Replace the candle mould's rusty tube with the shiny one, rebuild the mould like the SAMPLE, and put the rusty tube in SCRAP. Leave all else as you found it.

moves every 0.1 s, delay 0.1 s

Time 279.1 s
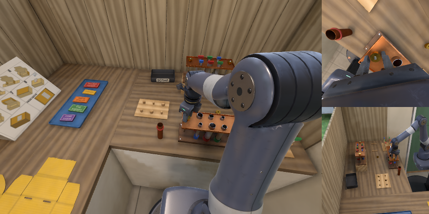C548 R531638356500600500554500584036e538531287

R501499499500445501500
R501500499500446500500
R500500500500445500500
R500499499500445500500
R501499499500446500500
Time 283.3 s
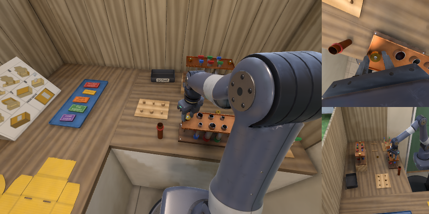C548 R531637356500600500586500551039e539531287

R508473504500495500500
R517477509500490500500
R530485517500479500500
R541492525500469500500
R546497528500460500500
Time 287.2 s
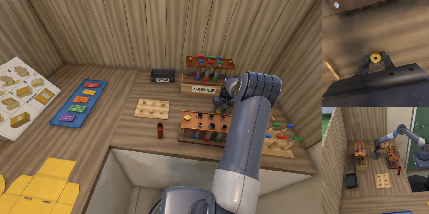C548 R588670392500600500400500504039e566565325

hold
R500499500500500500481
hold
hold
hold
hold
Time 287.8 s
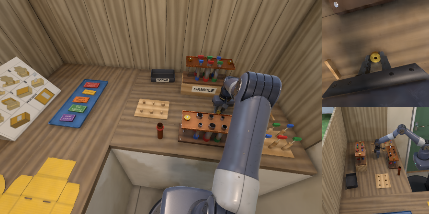C548 R588671392500600500400500504028e566565325

hold
R500495499
R500487499
R500477499
R500470499
R500470499
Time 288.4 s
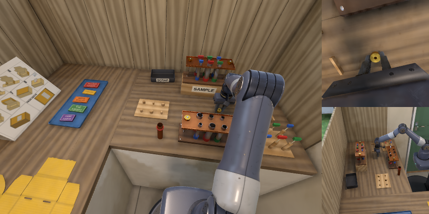C548 R588664392500600500400500504028e566563323

R500477499
R500486499
R500494499
hold
R500499499
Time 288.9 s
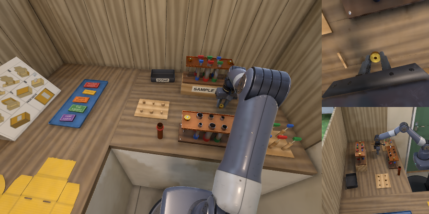C548 R588656392500600500400500504028e565559321

hold
R500492499
R500479499
R500464499500491501500
R500453498500475501500
R501447494500460500500
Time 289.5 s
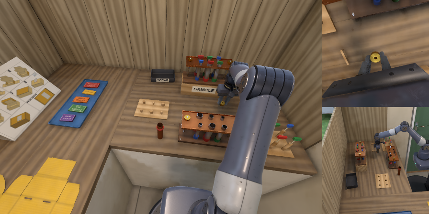C548 R588648392500600500400500499028e564556318

R501448486500450500500
R501455475500445500500
R501469464500445500500
R502481457500444500500
R502491454500443500500
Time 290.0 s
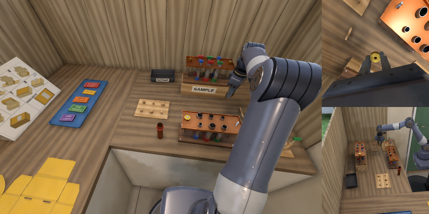C548 R589625385500600501431500427028e561543305

R502497454500444500500
R502499453500443500500
R502500456500446499500
R501500462500452499500
R501500470499462500500
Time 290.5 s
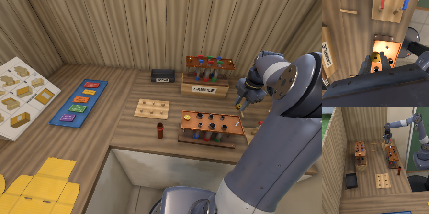C548 R590622358500600501538501408028e557532286

R501500478499473500500
R501500487500484500500
hold
hold
hold
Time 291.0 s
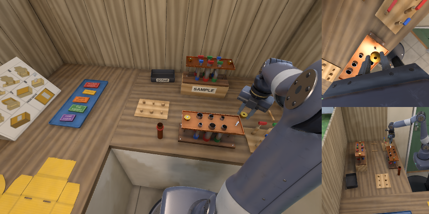C548 R591622348500600500574500433028e556529279

hold
R500506499
R500514499
R500518499
R500518499
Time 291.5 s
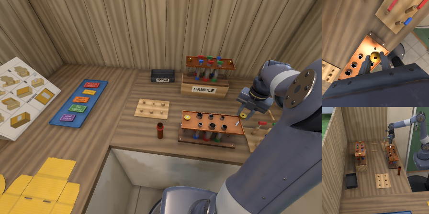C548 R591625348500600500574500433028e556530281

R500513499
R500508500
R500507500
R500507499
R500504499
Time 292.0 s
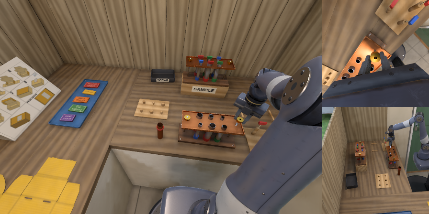C548 R591632348500600500574500432028e558531283

hold
hold
R500505499
R500510499500501500500
R500510500500508500500
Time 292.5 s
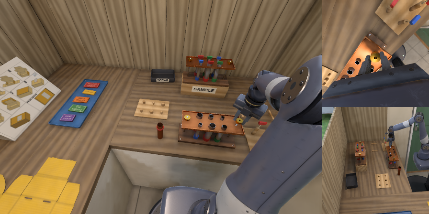C548 R590634348500600500574500432028e558531284

R500507499500518500500
R500503499500535500500
R500501499499551500500
R500501499499558500500
R500501499500558500500
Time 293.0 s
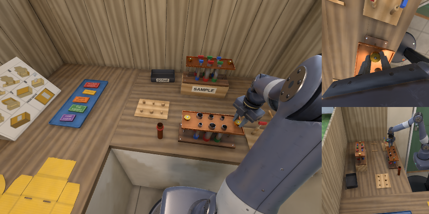C548 R591637348500600500532500405028e559532286

R500501499500559500500
R500501499499559500500
R500501499499559500500
R500501499500558500500
R500501499500559500500
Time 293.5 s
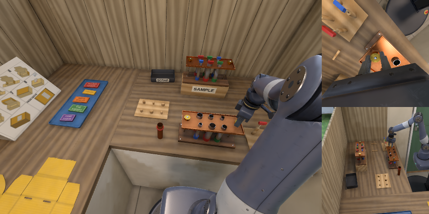C548 R591637348500600500438500421028e559532286

R500501499500560500500
R500501499500560500500
R500501499500559500500
R500501499500560500500
R500501499500560500500
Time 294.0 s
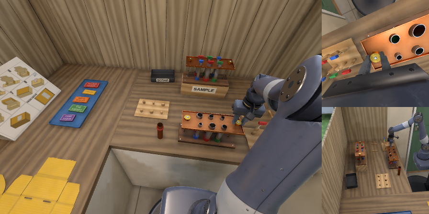C548 R590637348500600500405500530028e559532285

R500501499500559500500
R500501499500559500500
R500501499500560500500
R500501499500560500500
R500501499500559500500
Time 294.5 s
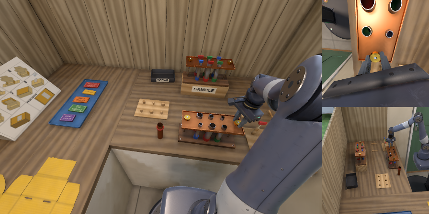C548 R590637348500600500484500599028e559532286

R500501499500560500500
R500501499500560500500
R500501499500559500500
R500501499500559500500
R500501499500558500500
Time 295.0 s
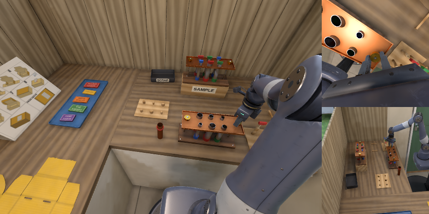C548 R590637348500600500581500558028e559532286

R500501499500553500500
R500501499500543500500
R500501499500524500500
hold
hold
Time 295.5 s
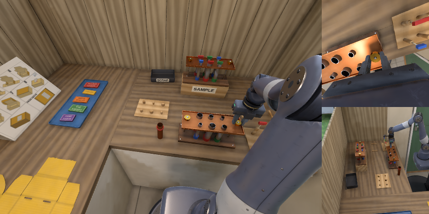C548 R590637348500600500598500480028e559532286

hold
R500501499500501500514
R500501499500501500508
hold
hold
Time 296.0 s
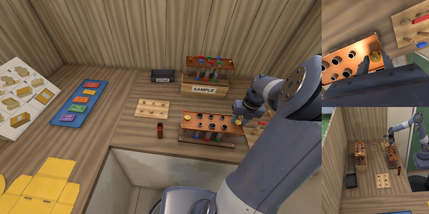C548 R590638348500600500598500478039e559532286

R500499499500490500500
R500499499500472500500
R500500499500457500500
R500500500500449500500
R500500500500444500500
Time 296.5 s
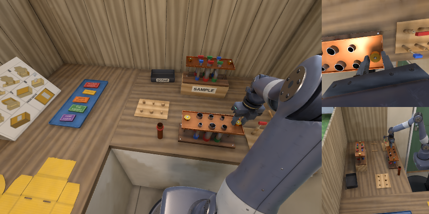C548 R590638348500600500599500515036e559532286

R500499499500443500500
R500499499500443500500
R500499499500442501500
R500500500500442501500
R500500500500444500500
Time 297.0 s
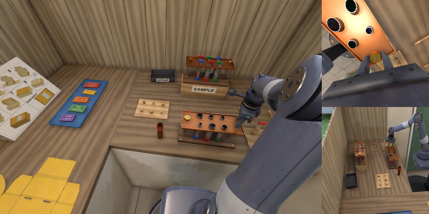C548 R590637348500600500535500594036e559532286

R500500499500443500500
R500500499500442500500
R500500499500442500500
R500499499500443500500
R500499499500442501500
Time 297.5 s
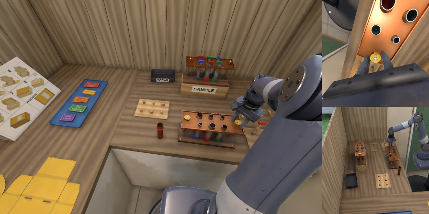C548 R590638348500600500444500583036e559532286

R500500500500444501500
R501500500500444500500
R500499499500443500500
R500499499500442500500
R500500500501442500500
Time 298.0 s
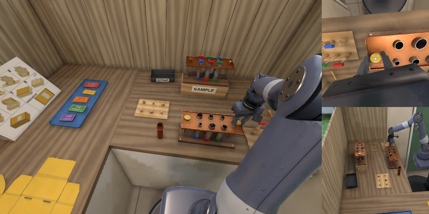C548 R590638348500600500402500480036e559532286

R500500500501443500500
R500499499500443500500
R500499499500443500500
R500500499500442500500
R500500499500443500500
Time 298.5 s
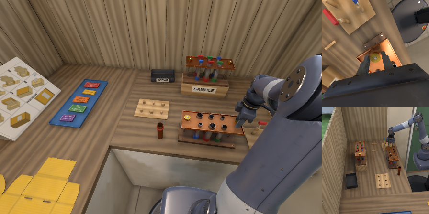C548 R590637348500600500461500408036e559532286

R500500499500442500500
R500500500500447500500
R500500500500454500500
R500499500500468500500
R500499499500485500500
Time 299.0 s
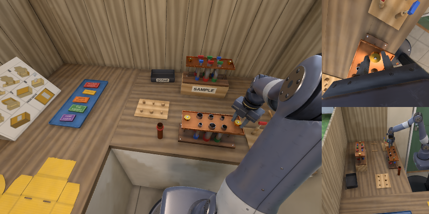C548 R590638348500600500564500423036e559532286

hold
hold
hold
R500500499500500500484
hold
hold
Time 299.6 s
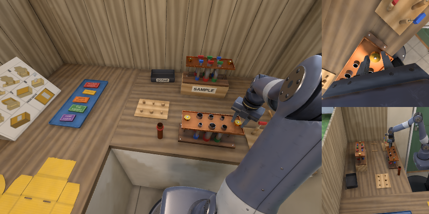C548 R590638348500600500574500433032e559532286

hold
R500499500501510500500
R500499500501527500500
R501499500500542500500
R501499500500552500500
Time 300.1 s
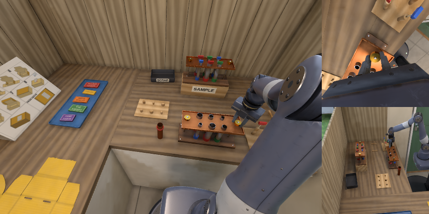C548 R590638348500600500561500421028e559532286

R501499499500555500500
R501499499500557500500
R501499499500557500500
R501499499500557500500
R501499499500556500500
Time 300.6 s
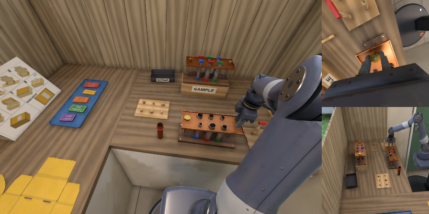C548 R590638348500600500463500407028e559532286

R500499499500557500500
R500499499500558500500
R500499499500557500500
R500499499500557500500
R500499499500556500500
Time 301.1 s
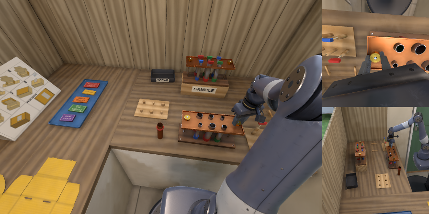C548 R590638348500600500401500488028e559532286

R500499499499558500500
R500499499499558500500
R500499499500557500500
R500498499500558500500
R500498499500558500500
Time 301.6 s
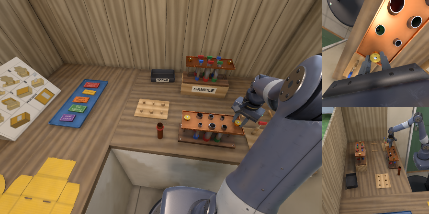C548 R590638348500600500432500574028e559532286

R500498499500557500500
R500498499500558500500
R500498499500557500500
R500498499500557500500
R500498499500557500500
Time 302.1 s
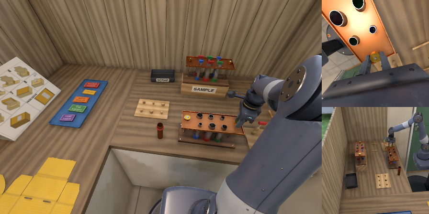C548 R590638348500600500543500590028e559532286

R500498500500557500500
R500498500500557500500
R500498500500554500500
R500498500500547500500
R500498500500532500500
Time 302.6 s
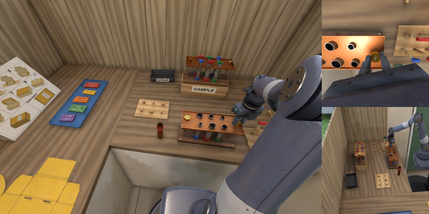C548 R590638348500600500600500508028e559532286

R500498500500515500500
hold
hold
R500498500500500501514
R500498500500500501508
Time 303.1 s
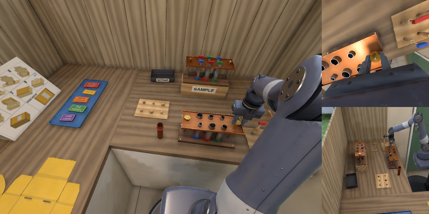C548 R590638348500600500598500479028e559532286

hold
hold
R500500499500497500500
R500500499500482500500
R500500499500464500500
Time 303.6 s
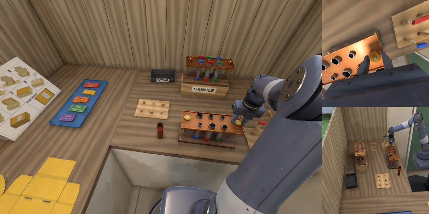C548 R590637348499600500598501479036e559532286

R500500499500452500500
R500499499500446500500
R500499499500443500500
R500499500501443500500
R500500500501444500500
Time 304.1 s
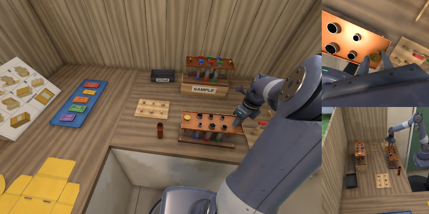C548 R590637348500600500578500563036e559532286

R500500499500443500500
R500500499500442500500
R500499499500443500500
R500499499500442500500
R500500499500442500500
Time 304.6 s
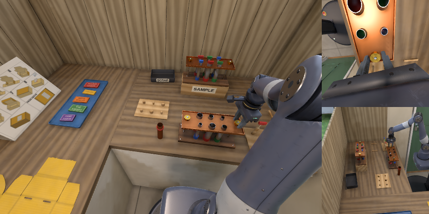C548 R590637348500600500483500599036e559532286

R500500500500442500500
R500500500500443500500
R500499499500443500500
R500499499500443500500
R500499499500442500500
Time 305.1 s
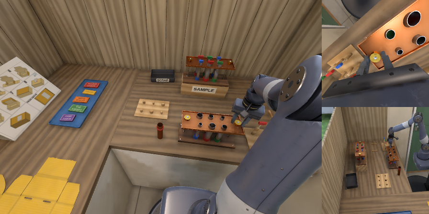C548 R590638348500600500405500533036e559532286

R500500500500442500500
R500500500500442500500
R500500499500443500500
R500499499500443500500
R501499499500444500500
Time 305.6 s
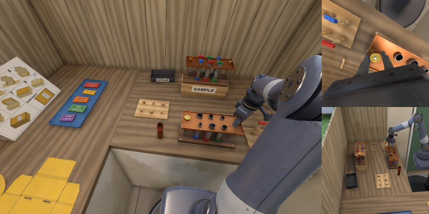C548 R590638348500600500427500432036e559532286

R501499500500442500500
R500500500501443500500
R500500499501442500500
R500500499500445500500
R500499499500451500500
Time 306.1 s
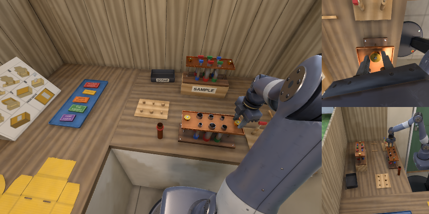C548 R590638348500600500524500403036e559532286

R500499500500460500500
R500500499500477500500
R500500499500491500500
hold
hold
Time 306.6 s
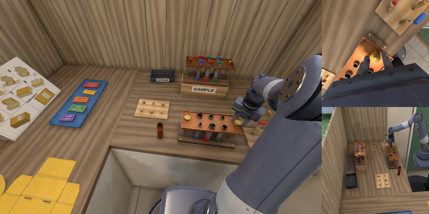C548 R590638348500600500574500433036e559532286

R500500500500501500484
hold
hold
R500499499
R500499499500503500500
